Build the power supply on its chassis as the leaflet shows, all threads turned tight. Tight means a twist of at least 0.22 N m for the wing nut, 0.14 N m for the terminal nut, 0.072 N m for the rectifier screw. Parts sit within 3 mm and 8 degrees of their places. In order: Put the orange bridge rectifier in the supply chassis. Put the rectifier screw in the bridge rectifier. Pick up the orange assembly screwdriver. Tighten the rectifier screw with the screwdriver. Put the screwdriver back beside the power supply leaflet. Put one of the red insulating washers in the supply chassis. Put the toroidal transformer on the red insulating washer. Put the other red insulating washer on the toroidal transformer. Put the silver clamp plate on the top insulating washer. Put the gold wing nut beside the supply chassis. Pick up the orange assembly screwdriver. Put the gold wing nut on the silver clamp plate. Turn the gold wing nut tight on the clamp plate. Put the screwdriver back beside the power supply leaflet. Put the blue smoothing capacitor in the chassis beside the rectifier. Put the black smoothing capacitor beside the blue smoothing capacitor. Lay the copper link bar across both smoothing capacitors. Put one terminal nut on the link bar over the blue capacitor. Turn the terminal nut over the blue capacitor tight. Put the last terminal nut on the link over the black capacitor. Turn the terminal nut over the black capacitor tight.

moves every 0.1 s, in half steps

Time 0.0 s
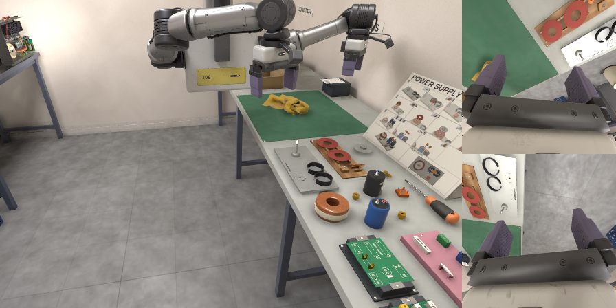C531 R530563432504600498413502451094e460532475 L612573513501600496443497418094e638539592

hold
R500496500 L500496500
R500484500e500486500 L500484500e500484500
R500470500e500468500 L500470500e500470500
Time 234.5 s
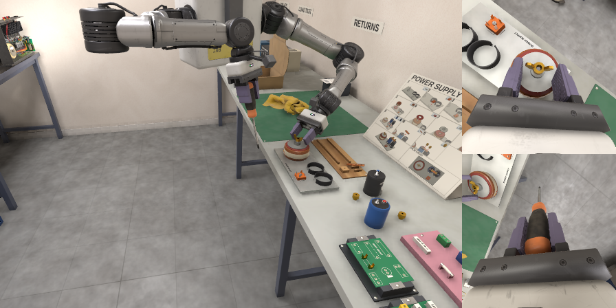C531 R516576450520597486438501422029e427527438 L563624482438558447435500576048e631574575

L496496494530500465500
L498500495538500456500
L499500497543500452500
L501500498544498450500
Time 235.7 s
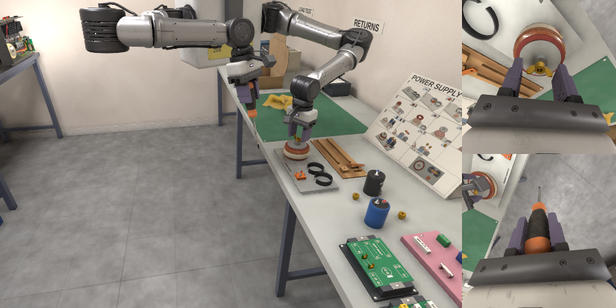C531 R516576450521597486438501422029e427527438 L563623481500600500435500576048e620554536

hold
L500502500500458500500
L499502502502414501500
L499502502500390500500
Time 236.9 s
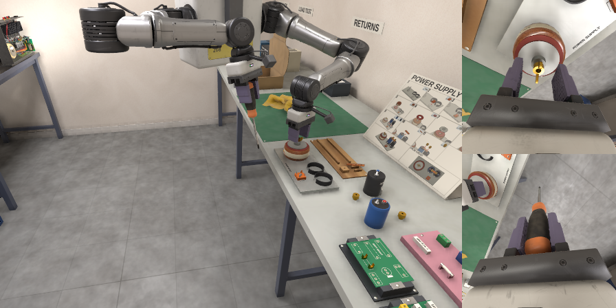C531 R516576450520597486438501422029e427527438 L563623481500600500424500435048e619564539

hold
L500500500500500500460
L500500500500500500460
L500500500500500500460
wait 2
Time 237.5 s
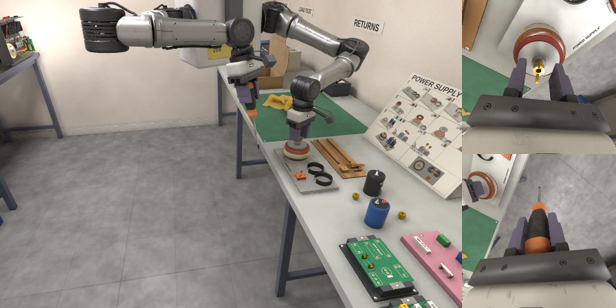C531 R516576450521597486438501422029e427527438 L563623481500600500424500435034e619564539

L500500500500500500462
hold
hold
hold
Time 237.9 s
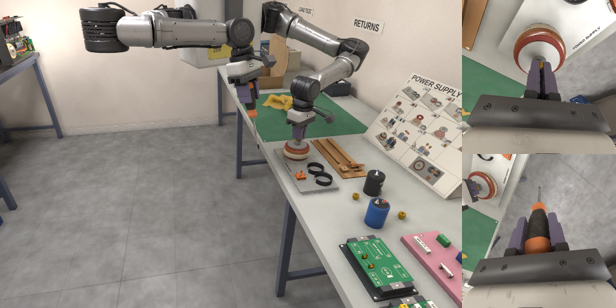C531 R516576450521597486438501422029e427527438 L563623481500600500424500435004e619564539

hold
L498500499500508500500
L498500499500550500500
L498500499500596500500
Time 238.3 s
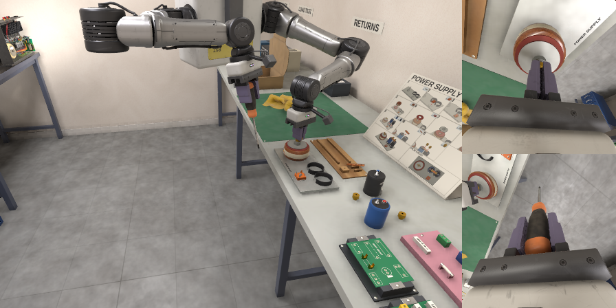C531 R516576450521597486438501422029e427527438 L563623481500600500411500454003e619563539

L500500500500620500500e502472490
L500500500500624500500
L500500500500624500500
L500500500499626502500
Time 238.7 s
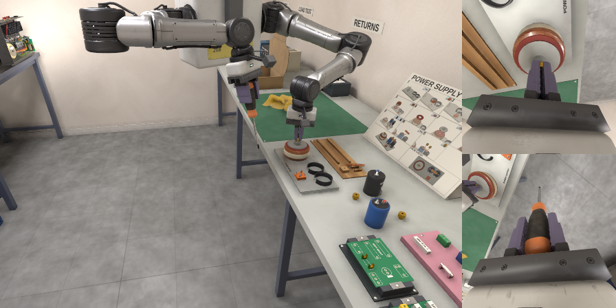C531 R516576450521597486438501422029e427527438 L563623481500600500408500539003e619558537

L500500500499626502500
L500500500500626500500e500476491
L500500500500624500500
L501500498499626502500
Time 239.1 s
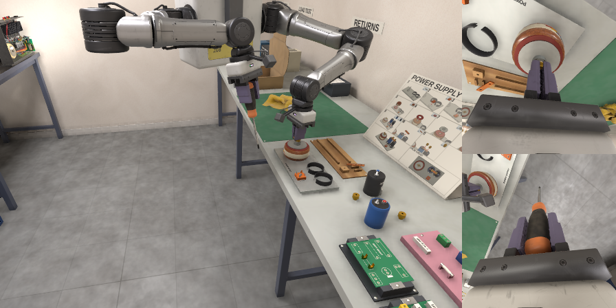C531 R516576450521597486438501422029e427527438 L563623481500600500472500596003e619553535

L501500498499626502500
L501500498500626500500e499478493
L501500498500626500500
L501500498499624502500
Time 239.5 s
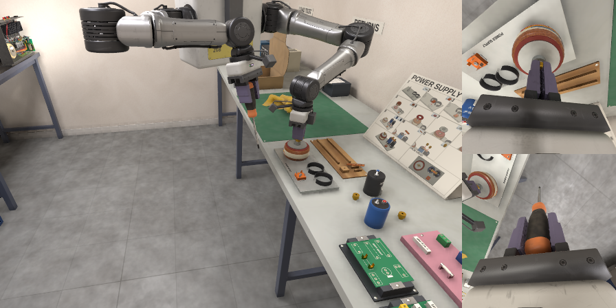C531 R516576450521597486438501422029e427527438 L563623481500600500557500582003e619549534

L501500498499624502500e497478492
L501500498500626500500
L501500498500626500500
L501500498500626500500
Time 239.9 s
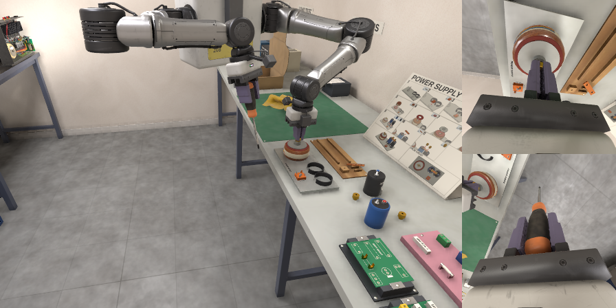C531 R516576450521597486438501422029e427527438 L563623481500600500600500508003e619545532

L501500498500626500500
L499500497500616500500
L499500497500576500500
hold
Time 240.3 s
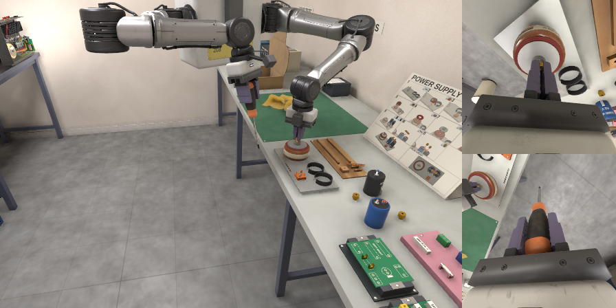C531 R516576450521597486438501422029e427527438 L563623481500600500583500444003e618543531

L499500497500506500500
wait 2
L499500497500498500540
L499500497500498500540
L499500497500500500540
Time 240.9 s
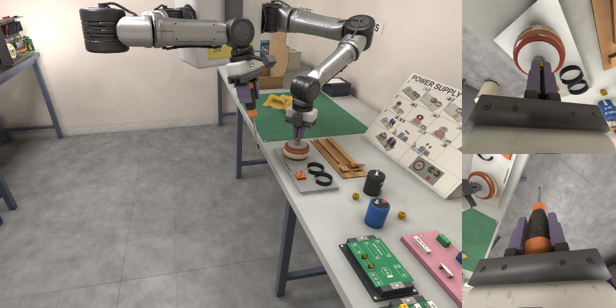C531 R516576450521597486438502422029e427527438 L563623481500600500583500444003e618543531

L499500497500500500540
L500500500500498500537
hold
hold
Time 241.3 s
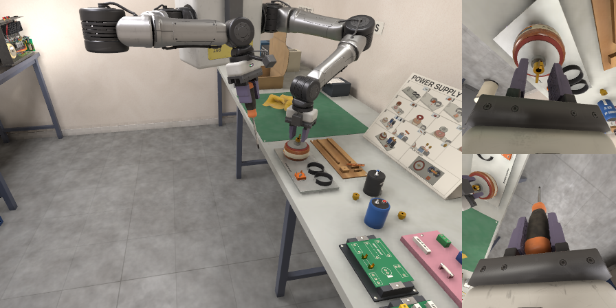C531 R516576450521597486438501422029e427527438 L563623481500600500583500444038e618543531

hold
hold
hold
L500500500500492500500
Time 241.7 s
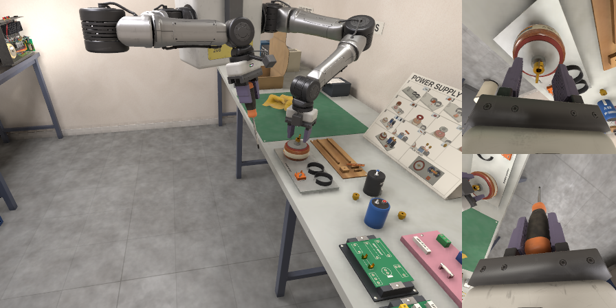C531 R516576450521597486438501422029e427527438 L563623481500600500583500444048e618543531

L500500500500454500500
L500500500500410500500e501508503
L500500500500384500500
L500500500500378500500
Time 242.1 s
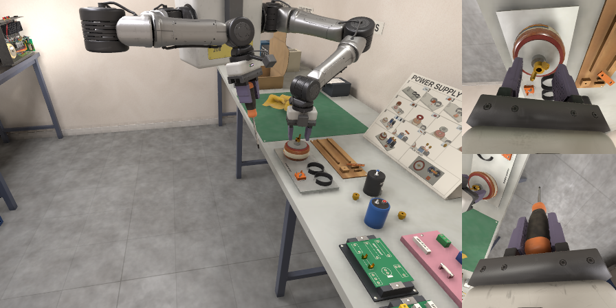C531 R516576450521597486438501422029e427526438 L563623481500600500600500504048e618545532

L500500500500380500500
L500500500500380500500e501510503
L500500500500380500500
L500500500500378500500
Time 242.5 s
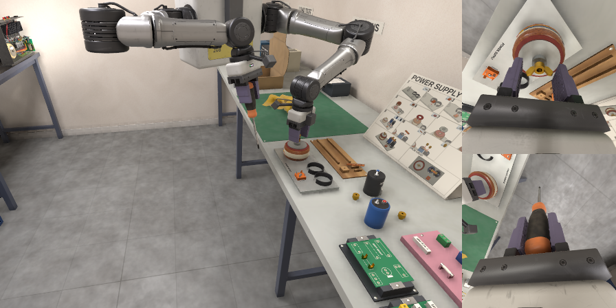C531 R516576450521597486438501422029e427527438 L563623481500600500562500578048e619548533

L500500500500378500500
L500500500500380500500
L500500500500380500500
L500500500500380500500
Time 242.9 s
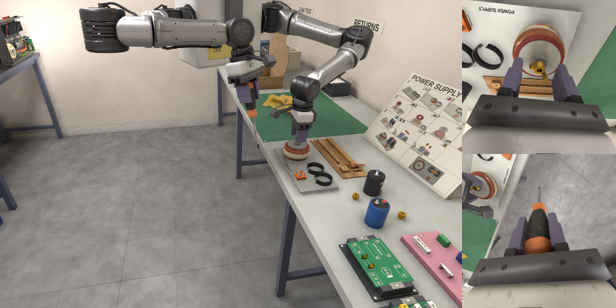C531 R516576450521597486438501422029e427527438 L563623481500600500482500598048e619552535

L500502500500380500500e500516504
L500500500500378500500
L500500500500378500500
L500500500500380500500
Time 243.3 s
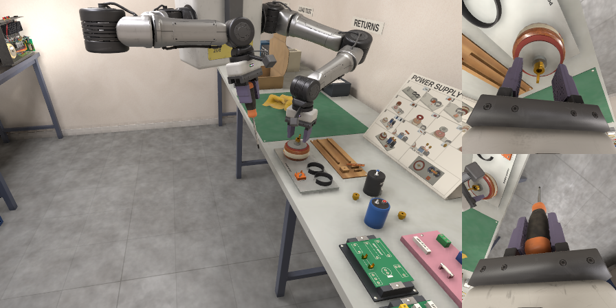C531 R516576450521597486438501422029e427527438 L563623481500600500414500551048e620556536

L500500500500380500500
L500500500500380500500
L500500500500378500500e497518505
L500500500500378500500
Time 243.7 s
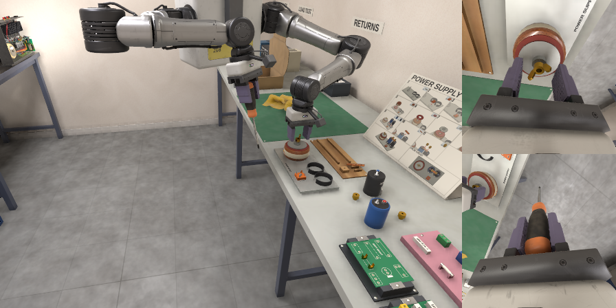C531 R516576450521597486438501422029e427527438 L563623481500600500405500468048e619561538

L499500497500380500500
L500502500500388500500
L500500500500428500500
L500500500500470500500
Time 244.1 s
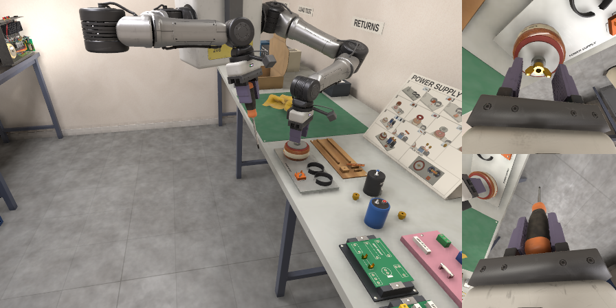C531 R516576450520597486438501422029e427527438 L563623481500600500443500418048e619565540

L500500500
hold
L500500500500500500485
L500500500
hold
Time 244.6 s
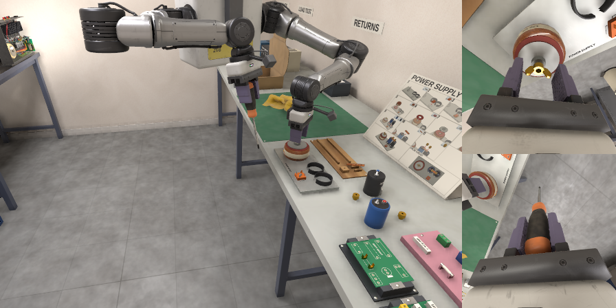C531 R516576450521597486438501422029e427527438 L563623481500600500444500417043e619565540

hold
hold
hold
L498500499500510500491
L498500499500548500500
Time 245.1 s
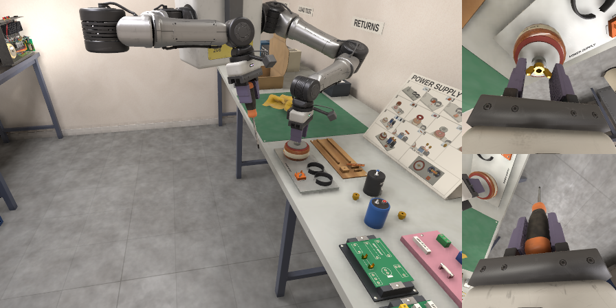C531 R516576450521597486438501422029e427527438 L563623481500600500442500418039e619565540

L498500499500592500500
L498500499500616500500e503470488
L498500499500620500500
L500500500500620500500
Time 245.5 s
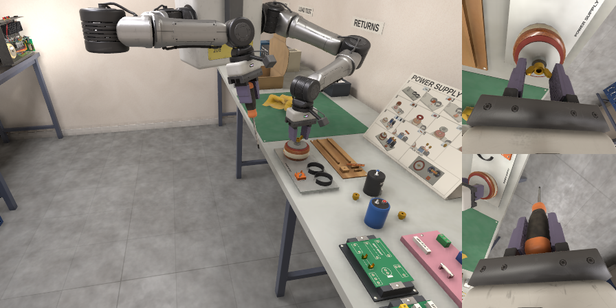C531 R516576450521597486438501422029e427527438 L563623481500600500403500477039e619560538

L500500500500620500500
L500500500500622500500
L500500500500620500500
L500500500500620500500e500474491
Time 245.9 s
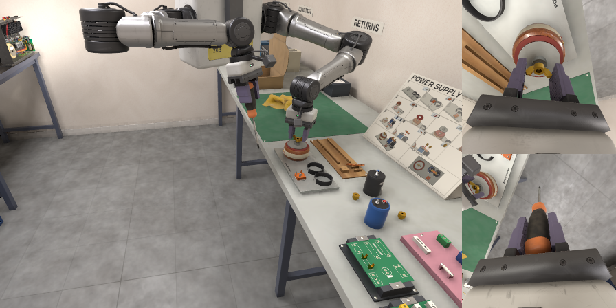C531 R516576450521597486438501422029e427527438 L563623481500600500419500559039e619556536

L500500500500620500500
L500500500500622500500
L501500498500622500500
L501500498500620500500
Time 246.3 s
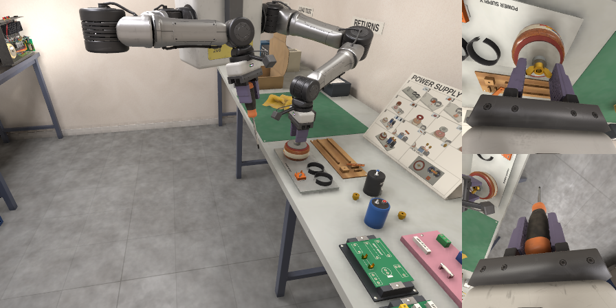C531 R516576450521597486438501422029e427527438 L563623481500600500491500600039e619552534

L501500498500620500500
L501500498500620500500e499476493
L501500498500622500500
L501500498500622500500
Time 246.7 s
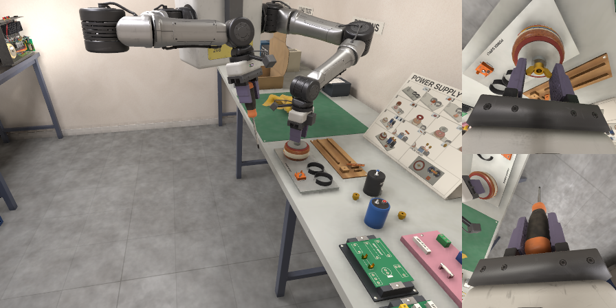C531 R516576450521597486438501422029e427527438 L563623481500600500569500572039e619548533

L501500498500620500500
L501500498500622500500
L501500498500620500500
L499500497500620500500e495480491
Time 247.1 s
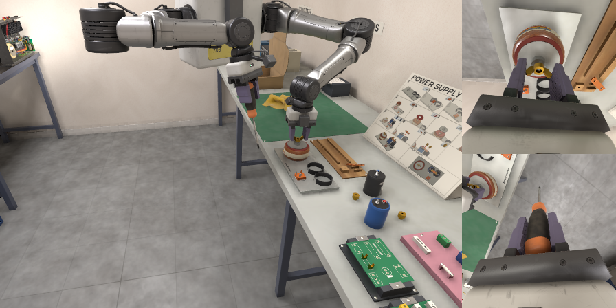C531 R516576450521597486438501422029e427527438 L563623481500600500600500495039e618545532

L499500497499614502500
L499500497499574502500
hold
hold
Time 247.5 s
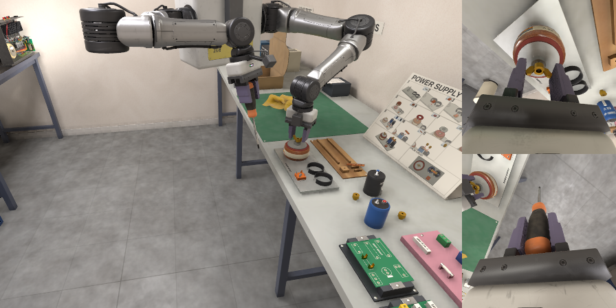C531 R516576450521597486438502422029e427527438 L563624481500600500583500444039e618543531

L499500497500500500500
hold
L499500497500500500510
hold
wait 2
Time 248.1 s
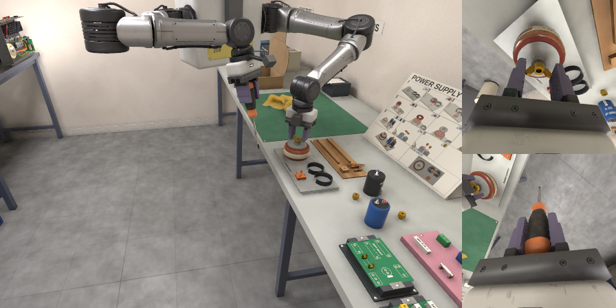C531 R516576450521597486438501422029e427527438 L563624481500600501583500444044e618543531

hold
hold
L500500500500490500500
L500500500500452500500
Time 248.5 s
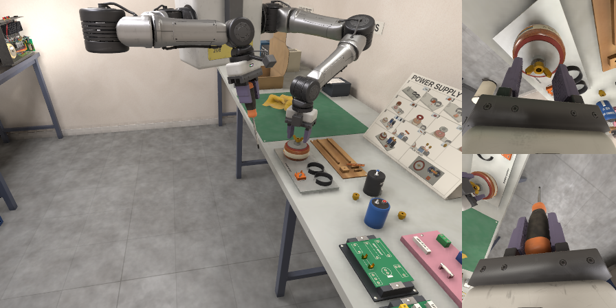C531 R516576450521597486438501422029e427527438 L563624481500600500586500448049e618543531

L500500500500408500500
L500500500500384500500
L500500500500380500500
L500500500500380500500e504510506
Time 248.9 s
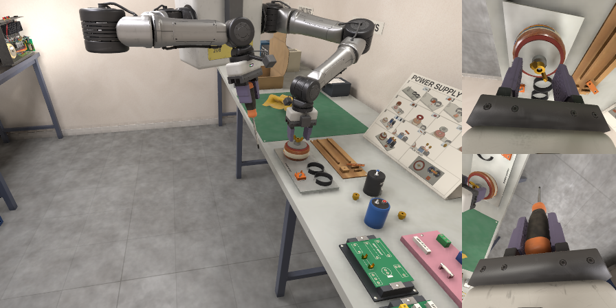C531 R516576450521597486438501422029e427527438 L563624481500600500597500525049e618546532

L500500500500378500500
L500500500500380500500
L500500500500380500500
L500500500501380498500
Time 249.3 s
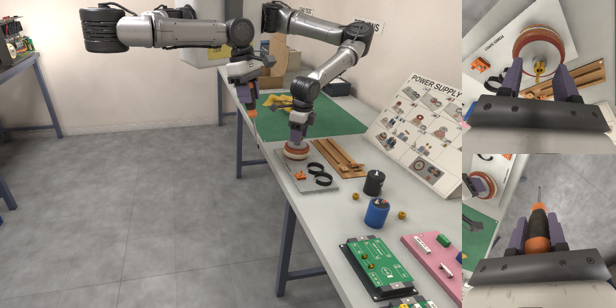C531 R516576450521597486438501422029e427527438 L563623481500600500544500590049e619549533

L500500500501378498500
L500500500500378500500e502512505
L500500500498378499500
L500500500500380500500
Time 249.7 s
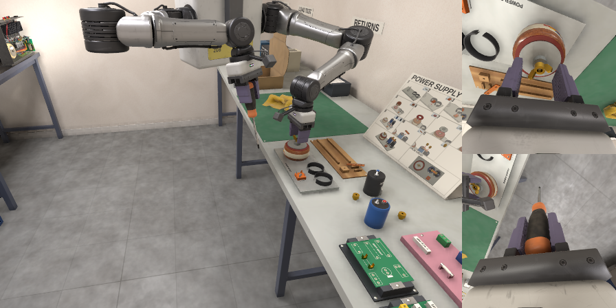C531 R516576450521597486438501422029e427527438 L563623481500600500460500592049e619552535

L500500500500380500500
L500500500500380500500
L500500500500380500500
L500500500500380500500
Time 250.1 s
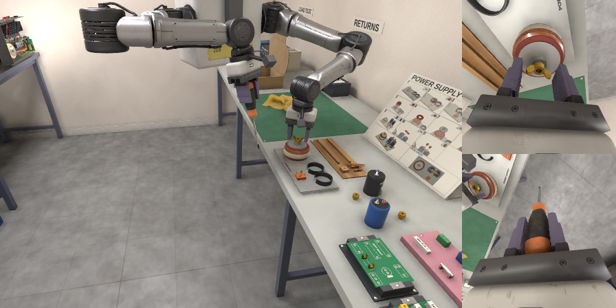C531 R516576450521597486438501422029e427527438 L563623481500600500405500531049e619557536

L500500500500380500500e499518506
L500500500500378500500
L500500500501380498500
L500500500501380498500
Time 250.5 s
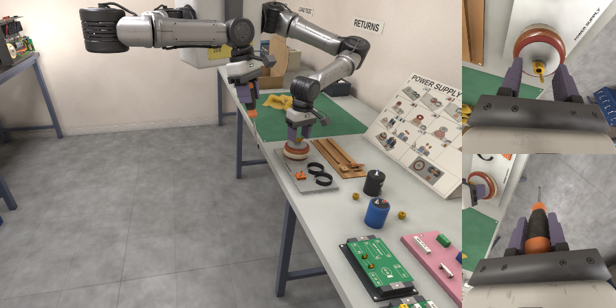C531 R516576450521597486438501422029e427527438 L563623481500600500414500448049e619562538

L500502500500388500500
L500500500500426500500
L500500500500470500500
hold
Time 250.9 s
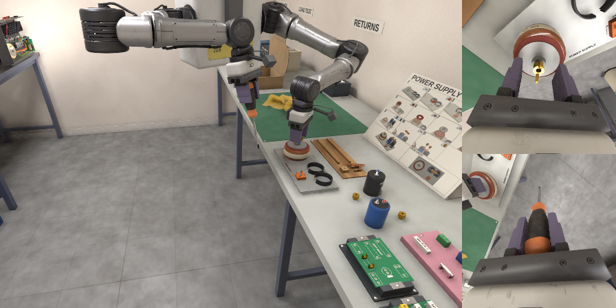C531 R516576450521597486438501422029e427527438 L563623481500600500444500417049e619565539

hold
L500500500500500500460
L500500500500500500460
L500500500500500500460
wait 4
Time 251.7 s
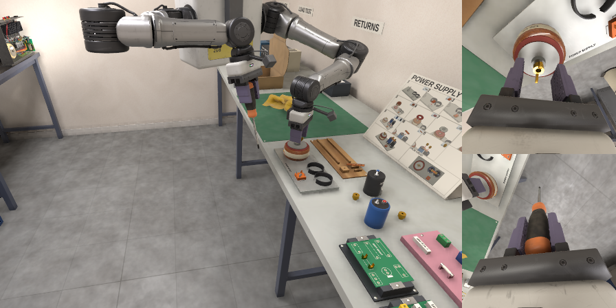C531 R516576450521597486438501422029e427527438 L563623481500600500444500417040e619565539

L500500500500500500460
L500500500500500500464
hold
hold
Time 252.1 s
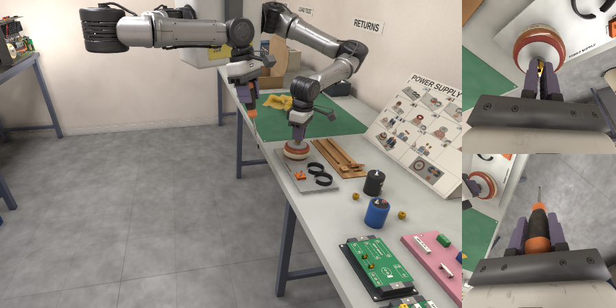C531 R516576450521597486438501422029e427527438 L563623481500600500444500417005e619565539

hold
hold
hold
L498500499500508500500
L498500499500548500500
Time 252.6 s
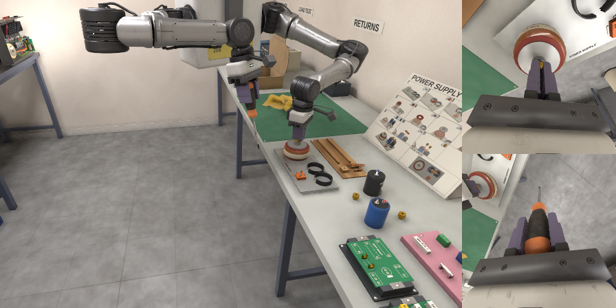C531 R516576450521597486438501422029e427527438 L563623481500600500443500418003e619565539

L498500499500592500500e502474490
L498500499500616500500
L498500499500620500500
L500500500499622502500
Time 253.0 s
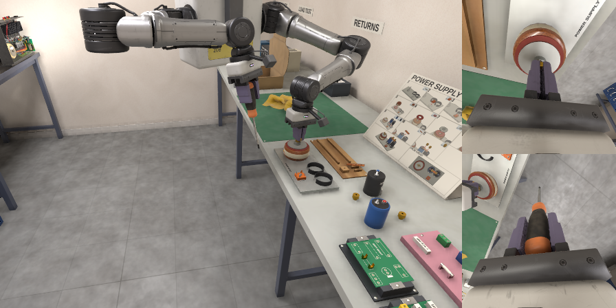C531 R516576450521597486438501422029e427527438 L563623481500600500403500477003e619560537

L500500500499622502500
L500500500500620500500
L500500500500620500500e499472488
L500500500500620500500
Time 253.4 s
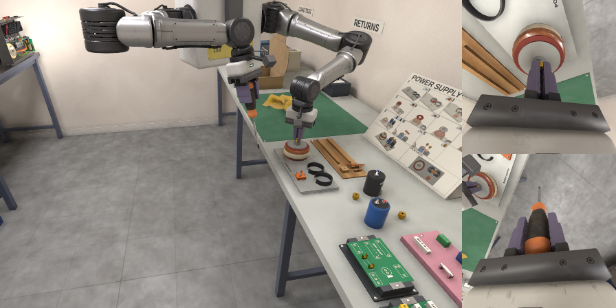C531 R516576450521597486438501422029e427527438 L563624481500600500419500558003e619556536

L500500500500620500500
L501500498500622500500
L501500498500622500500
L501500498500620500500
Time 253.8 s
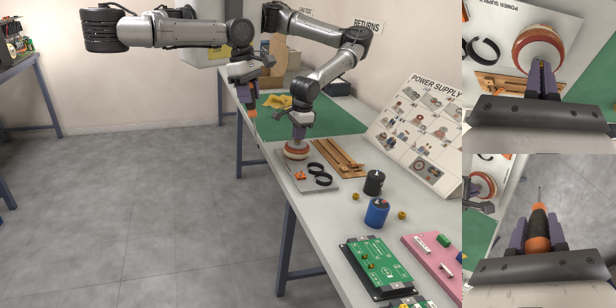C531 R516576450521597486438501422029e427527438 L563624481500600500491500600003e619552534

L501500498500622500500
L501500498500622500500e499476493
L501500498500622500500
L501500498500620500500
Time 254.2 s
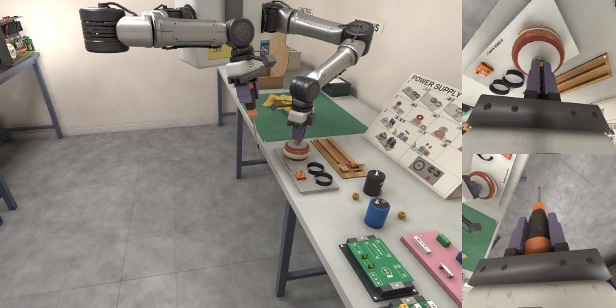C531 R516576450521597486438501422029e427527438 L563624481500600500569500572003e619548533

L501500498500620500500
L501500498500620500500
L501500498500622500500
L501500498500622500500
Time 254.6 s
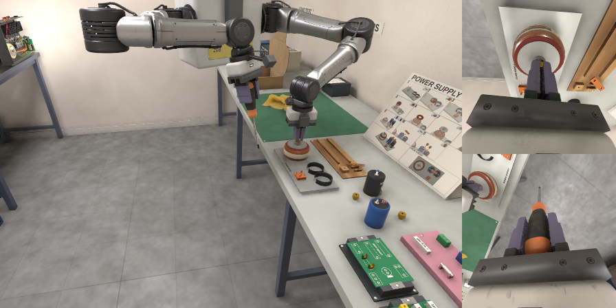C531 R516576450521597486438501422029e427527438 L563624481500600500600500495003e618545532

L499500497500614500500e494484490
L499500497500574500500
L499500497500530500500
hold
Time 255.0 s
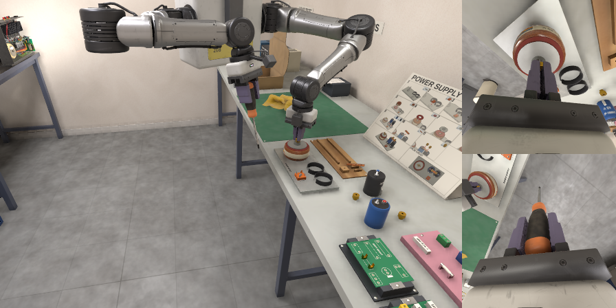C531 R516576450521597486438502422029e427527438 L563624481500600500583500444003e618543531

hold
L499500497500498500540
L499500497500498500540
L499500497500500500540
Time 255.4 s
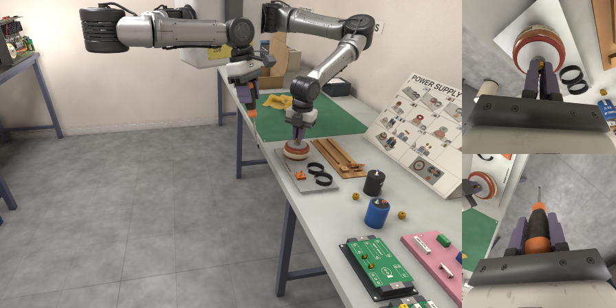C531 R516576450521597486438501422029e427527438 L563624481500600500583500444012e618543531

L500500500500500500540
hold
L500500500
hold
